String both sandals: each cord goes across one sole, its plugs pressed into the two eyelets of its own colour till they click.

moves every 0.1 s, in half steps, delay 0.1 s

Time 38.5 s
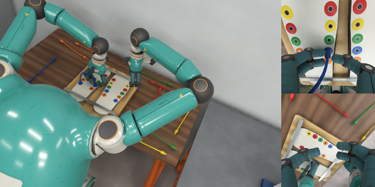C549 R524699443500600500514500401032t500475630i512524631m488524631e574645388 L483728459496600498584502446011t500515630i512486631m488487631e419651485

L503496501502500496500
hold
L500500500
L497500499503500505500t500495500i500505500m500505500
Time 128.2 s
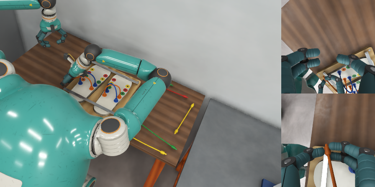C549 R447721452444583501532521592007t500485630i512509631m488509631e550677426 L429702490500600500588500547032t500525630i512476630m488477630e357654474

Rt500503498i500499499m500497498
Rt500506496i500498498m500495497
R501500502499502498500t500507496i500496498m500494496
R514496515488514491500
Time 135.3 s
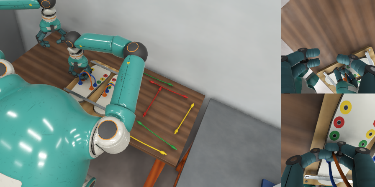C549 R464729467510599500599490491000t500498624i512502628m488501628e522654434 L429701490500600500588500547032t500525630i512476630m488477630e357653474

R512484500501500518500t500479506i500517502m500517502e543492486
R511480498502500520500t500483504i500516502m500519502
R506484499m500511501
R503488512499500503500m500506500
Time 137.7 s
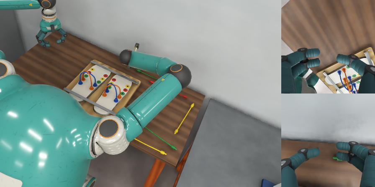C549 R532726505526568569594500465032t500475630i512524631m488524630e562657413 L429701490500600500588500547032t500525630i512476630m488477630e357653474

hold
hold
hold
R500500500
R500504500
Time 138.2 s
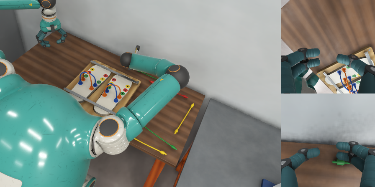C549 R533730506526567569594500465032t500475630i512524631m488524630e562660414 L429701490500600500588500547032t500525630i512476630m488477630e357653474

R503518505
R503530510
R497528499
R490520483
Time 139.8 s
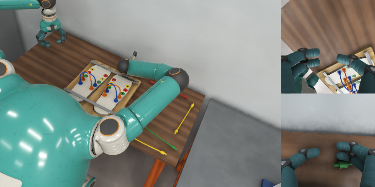C549 R530736502526567569594500465032t500475630i512524631m488524630e563663414 L429701490500600500588500547032t500525630i512476630m488477630e357653474

hold
hold
hold
hold
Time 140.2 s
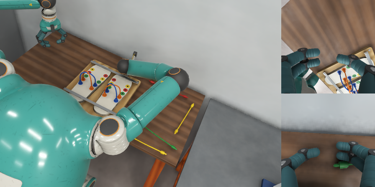C549 R530736502526567569594500465032t500475630i512524631m488524630e563663414 L429701490500600500588500547032t500525630i512476630m488477630e357653474

R500490504t500505500i500495500m500495500
R501476506500498500500
R501456502499496498500t500501500i500499500m500499500e502464487
R500444496492492495500t500502499i500499499m500499500
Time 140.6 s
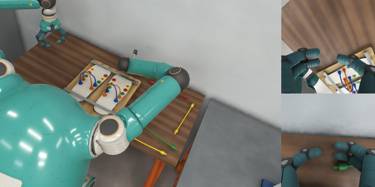C549 R531732502526567570594499466024t500479630i512520631m488520630e563662414 L429701491500600500588500547032t500525630i512476630m488477630e357653474

R501458490476478484500t500501500i500499500m500499500
R503480489463460473500t500500499i500498499
R505500490456450470500t500503498i500495499m500496499
R507506491456446473500t500501500i500499500m500499500
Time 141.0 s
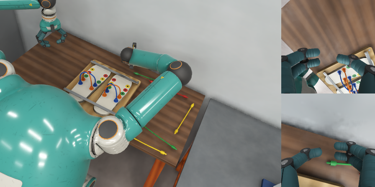C549 R531725500522576561597481489023t500479629i512519630m488519630e561652411 L429701490500600500588500547032t500525630i512476630m488477630e357654474

R505510490458444476500t500503499i500498499m500498499
R504510488459442478500t500499501i500502501m500501501
R504510491460440480500t500499501
R504510491460438484500
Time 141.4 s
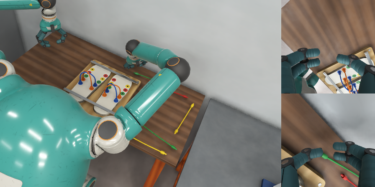C549 R532727498515589543587467537020t500481629i512518630m488518630e559649412 L429701490500600500588500547032t500525630i512476630m488477630e357654474

R503512489461436489500
R504512488463434492500
R504510491466432495500
R504510491467434496500
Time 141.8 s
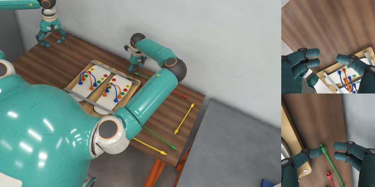C549 R533730495508597523555477580021t500480629i512519631m488519631e557653415 L429701490500600500588500547032t500525630i512476630m488477630e357654474

R504510491469438500500
R504508491474446504500e485520518
R503506493481458504500
R502504496486468504500
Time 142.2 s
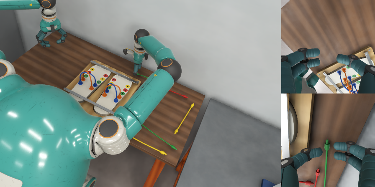C549 R533732493501600505516495599021t500480629i512519631m488519631e554658420 L429701490500600500588500547032t500525630i512476630m488477630e357654474

R502502499492482502500
R502502499498494501500
R500500500
hold
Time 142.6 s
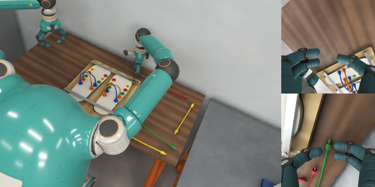C549 R534732492500600500504500600021t500480629i512519631m488519631e553660421 L429701490500600500588500547032t500525630i512476630m488477630e357654474

R500502500
R499514503500498500500
R498528504500496500500
R497530502
R498524501
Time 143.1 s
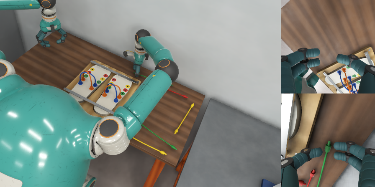C549 R533735493500600500503500600021t500480629i512519631m488519631e553662422 L429701490500600500588500547032t500525630i512476630m488477630e357654474

R500514500
hold
R499504498
hold
Rt500504501i500496500m500495500
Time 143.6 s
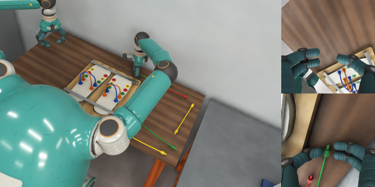C549 R533738493500600500502500600021t500481629i512519631m488519631e553664423 L429701490500600500588500547032t500525630i512476630m488477630e357654474

Rt500505501i500495500
Ri500495500m500495500
Rt500503500i500495500m500495500
Rt500503500i500495500m500495500
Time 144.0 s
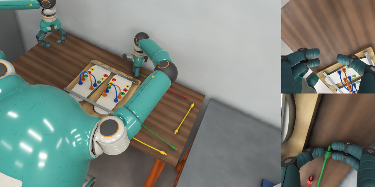C549 R533739493500600500502500600011t500486630i512514631m488514631e553664423 L429701490500600500588500547032t500525630i512476630m488477630e357654474

Rt500503500i500495500m500495500
Rt500500499i500499499m500499499
Rt500502497i500498498m500498498
Rt500505496i500497497m500496497
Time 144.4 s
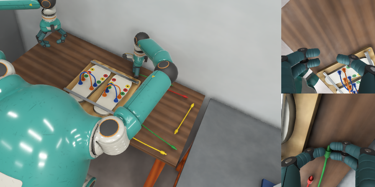C549 R533739493500600500503500600008t500486630i512512631m488511631e553664423 L429701490500600500588500547032t500525630i512476630m488477630e357654474

Rt500506496i500496497
Ri500496498m500496498
Rt500506497i500496499m500495498
hold
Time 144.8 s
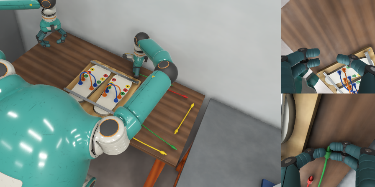C549 R533739493500600500503500600007t500487629i512511630m488511630e553664422 L429701490500600500588500547032t500525630i512476630m488477630e357654474

hold
hold
hold
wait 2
R497472490 L525502499503500501500t500505499i500495500m500494500
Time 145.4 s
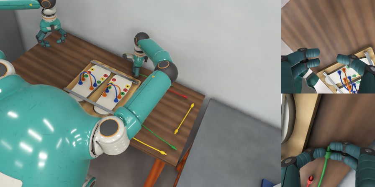C549 R533739493500600500503500600006t500487629i512511630m488510630e553664422 L429701490500600500588500547032t500525630i512476630m488477630e357654474

R496442481 L550504498505498504500
R504416484 L563504497503496505500t500504500
R515400486500502500500t500505498i500495498e505446478 L566506497503496505500i500498500e569490533
R517388490499510498500e498442480 L566506497506496506500e573488528
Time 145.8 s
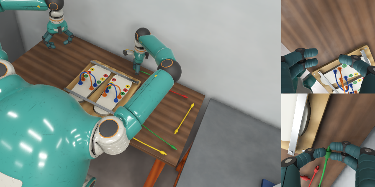C549 R533728490500600500502500600006t500487629i512511630m488510630e555658419 L438702490498600502588501548041t500530629i512472630m488471630e366653479

R512386493499520498500e491446485 L568504496506498506500e574492526
R502396496499540498500e480454494 L568506496505498504500e572494522
R489404502499558498500e469454500 L568504496505496504500
R476418496498568497500 L566506497505496504500
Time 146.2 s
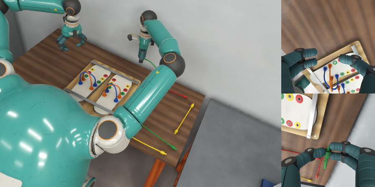C549 R536704488501600500519500598006t500487629i512511630m488510631e553646416 L453703490493600505587503550042t500531630i512471630m488471630e382651485

R468426486500570496500 L564504499505498504500
R466430483501570495500 L556504496504498502500
R466430483500570496500 L545504496504498502500
R466434483500570496500 L523502500
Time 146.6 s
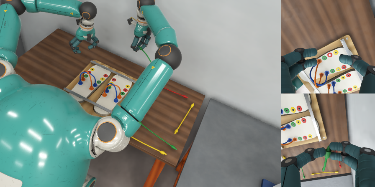C549 R529685485502600499570499571006t500487629i512511630m488510631e546634414 L468704489489599508585505552042t500531630i512471630m488471630e401651487

R466440483501570495500e468458489
R469454479501570495500e473460486
R471468480501570495500
R476482479501570495500
